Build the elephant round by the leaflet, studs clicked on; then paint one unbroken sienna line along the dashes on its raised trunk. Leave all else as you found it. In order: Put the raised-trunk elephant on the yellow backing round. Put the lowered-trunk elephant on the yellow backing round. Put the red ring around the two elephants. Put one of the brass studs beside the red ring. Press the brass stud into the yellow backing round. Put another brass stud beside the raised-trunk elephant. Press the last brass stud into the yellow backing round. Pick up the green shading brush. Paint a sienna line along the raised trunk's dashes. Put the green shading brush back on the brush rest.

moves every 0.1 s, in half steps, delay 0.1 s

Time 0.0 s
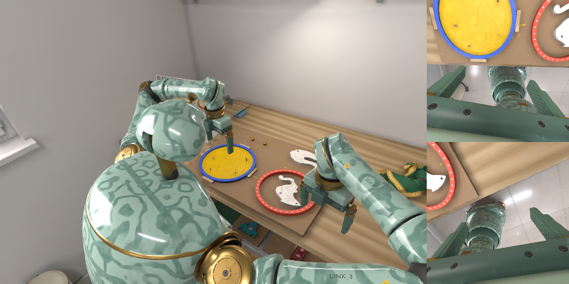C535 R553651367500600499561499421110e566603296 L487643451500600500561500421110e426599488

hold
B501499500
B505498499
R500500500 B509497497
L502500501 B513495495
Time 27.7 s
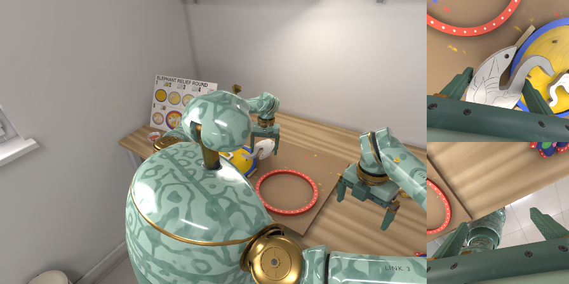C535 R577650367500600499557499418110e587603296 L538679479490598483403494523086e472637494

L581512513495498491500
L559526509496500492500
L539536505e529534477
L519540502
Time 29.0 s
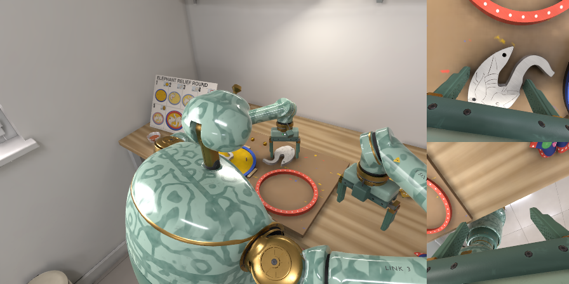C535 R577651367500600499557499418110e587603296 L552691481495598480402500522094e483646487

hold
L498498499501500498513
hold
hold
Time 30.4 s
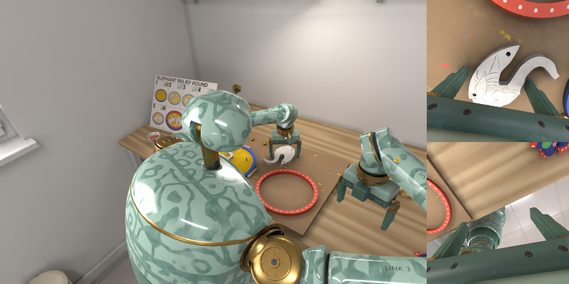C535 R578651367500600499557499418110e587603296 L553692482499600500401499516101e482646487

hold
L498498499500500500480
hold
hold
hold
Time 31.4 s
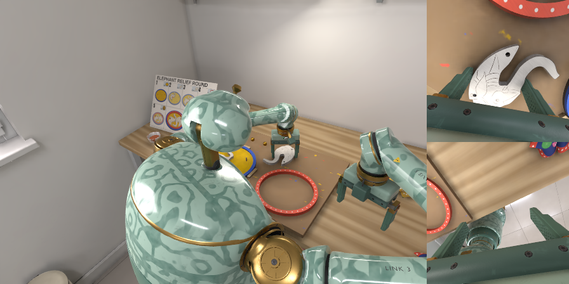C535 R577651367500600499557499418110e587603296 L553692482499600500401499516086e482646487

L498490499
L498472499
L491454498
L479442494
L457448489500502500500
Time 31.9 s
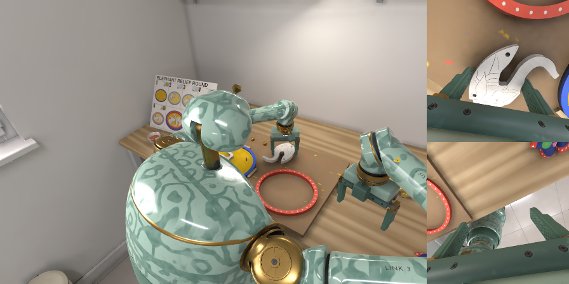C535 R578651367500600499557499418110e587603296 L552685482499600500401499516086e481641490

L427468483
L402488479499502502500
L389496476
L386500474499504502500
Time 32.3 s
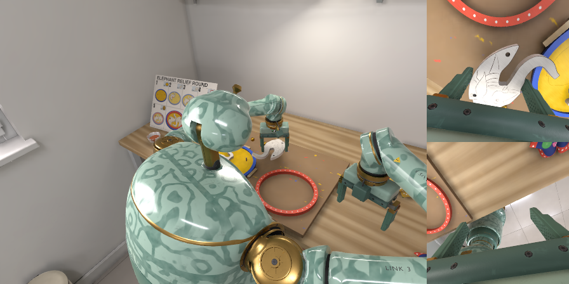C535 R577651367500600499557500418110e587603296 L533679478500600501401500517086e464638496

L386502474
L386502474
L386502474498502503500
L396506477
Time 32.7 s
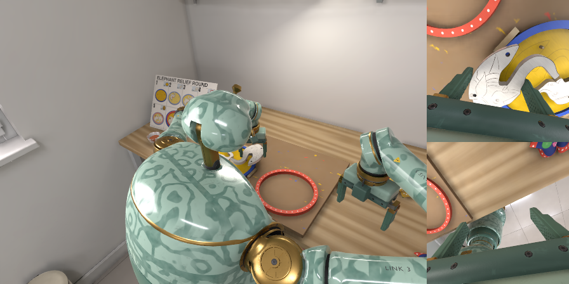C535 R578651367500600499557500418110e587603296 L512679473500600501402500519086e442635498

L415512482500502503500
L441516487
L468516492499502502500
L485512496
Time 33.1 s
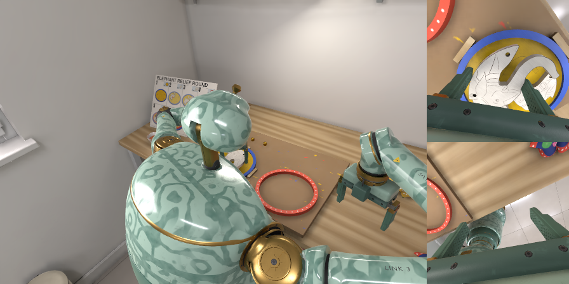C535 R577651367500600499557500418110e587603296 L497682469499600501402499520086e430634496

hold
hold
hold
L511498509
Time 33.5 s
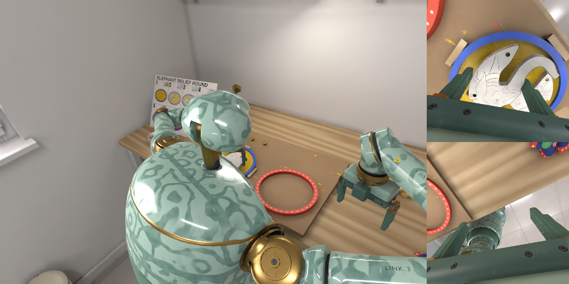C535 R577651367500600499557499418110e587603296 L496683469499600500402499520086e429634496

L523500516
L526500518
L523500516
L514502508
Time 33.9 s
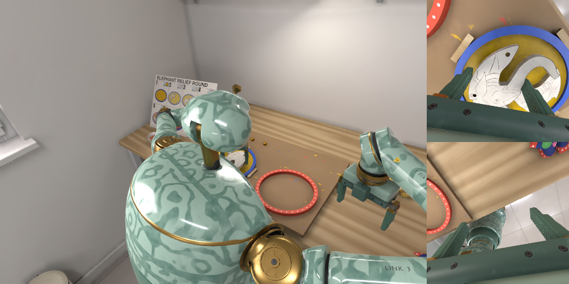C535 R578651367500600499557499418110e587603296 L501684473499600500402499520086e433635497

L503504502
L498504499
L498504499
L500506500
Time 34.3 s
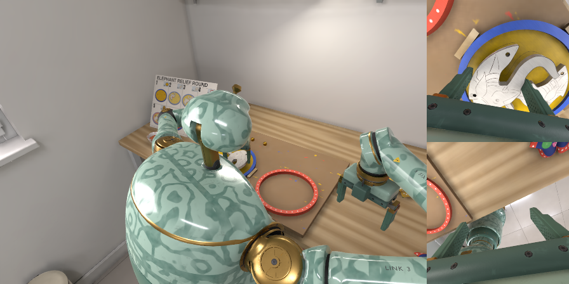C535 R577651367500600499557499418110e587603296 L501684473499600500402499520086e434636497

L500506500
L498504499
hold
hold
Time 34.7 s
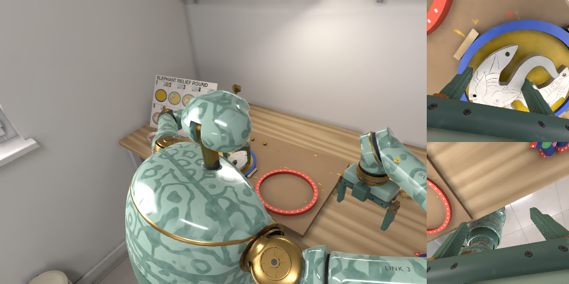C535 R577651367500600499557499418110e587603296 L501686473499600500402499520086e433636497

hold
L500502500
L500506500
L500508500
